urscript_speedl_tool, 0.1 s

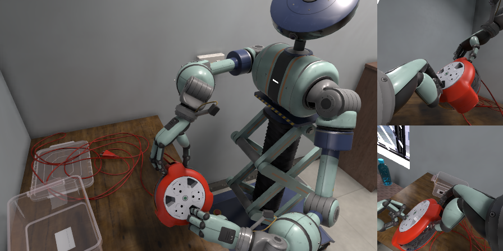R -38 490 516, 11 97 -21, -90 1 -44, 49, tips 19 15 124, 21 78 125, 3 79 126, -13 73 122. L 16 593 440, -63 36 69, 71 63 32, 0, tips 21 -44 80, 17 -46 124, 6 -43 74, -10 -40 66. Camera 708, 0 57 82, 100 -1 0

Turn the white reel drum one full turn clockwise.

speedl(in_tool([0.000, 0.000, 0.000, 0.00, 0.00, 0.00]), a=5) # right
rq_move(164) # right
set_thumb([0.000, 0.000, 0.000]) # right
set_index([0.000, 0.000, 0.000]) # right
set_middle([0.000, 0.000, 0.000]) # right
set_ring([0.000, 0.000, 0.000]) # right
speedl(in_tool([-0.038, -0.065, 0.025, 0.00, 0.00, 0.00]), a=5) # left
rq_move(255) # left
set_thumb([0.000, 0.000, 0.000]) # left
set_index([0.000, 0.000, 0.000]) # left
set_middle([0.000, 0.000, 0.000]) # left
set_ring([0.000, 0.000, 0.000]) # left
